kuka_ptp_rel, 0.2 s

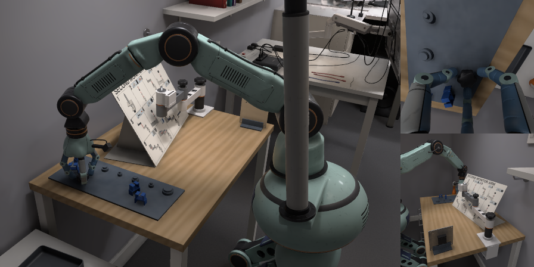R joints -24 48 71 -5 53 -52, 540 255 808, -1 0 -100, 20 98 0, 44, tips 0 -30 146, 26 15 147, -26 15 147. Torso joints 225. Base. Camera -214 1012 1529, 37 -79 -48, -89 -45 5

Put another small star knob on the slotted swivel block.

GRIP(37.2)
SET_thumb({thumb_x 0.0, thumb_y 5.7, thumb_z -0.7})
SET_index({index_x -4.0, index_y -2.1, index_z 0.1})
SET_middle({middle_x 4.0, middle_y -3.1, middle_z 0.0})
